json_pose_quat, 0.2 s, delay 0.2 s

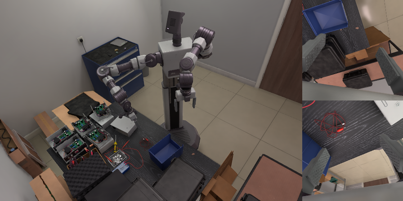R 312 -408 928, 3 23 -97, -96 -28 -10, 104. L 508 -80 1207, 0 0 -100, 0 100 0, 104. Camera 1339 -362 2102, -73 7 -68, 18 98 -9
{"right": {"position": [0.312, -0.408, 0.928], "rotation": [0.102, -0.797, 0.593, 0.054], "gripper": 0.104}, "left": {"position": [0.508, -0.080, 1.207], "rotation": [0.001, 0.000, -1.000, -0.001], "gripper": 0.104}}

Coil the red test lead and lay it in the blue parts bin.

{"right": {"position": [0.328, -0.364, 0.895], "rotation": [0.093, -0.960, 0.261, 0.029]}, "left": {"position": [0.508, -0.080, 1.206], "rotation": [0.000, 0.000, -1.000, 0.000]}}
